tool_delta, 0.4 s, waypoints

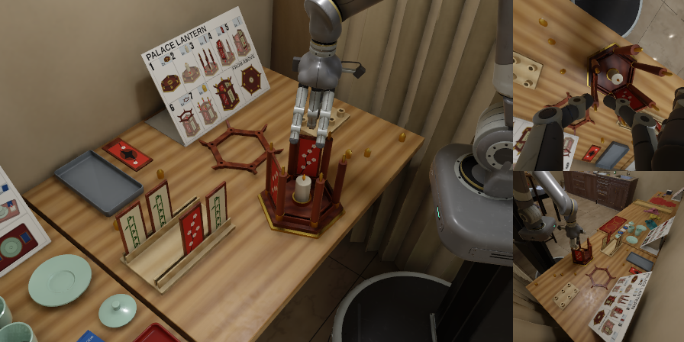R 155 723 948, -2 100 -8, -23 -9 -97, 17, tips 0 -21 176, 30 125 157, 0 19 178, -30 125 157. Base. Camera 969, 1 69 72, 100 -2 0

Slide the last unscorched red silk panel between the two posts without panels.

R500500500500501501501t500500500i500501499m500500500r500500500 B471500500
